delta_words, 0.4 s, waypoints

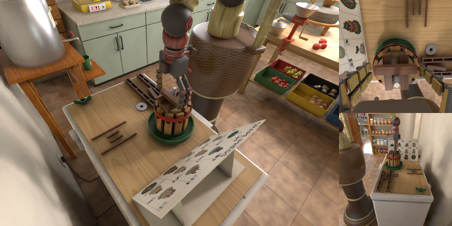R 31 454 510, 0 100 1, -65 0 76, 120. Base. Camera 674, 4 73 68, 100 -6 0

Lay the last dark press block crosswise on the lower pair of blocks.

R left 1 up 12 away 1 B500500500
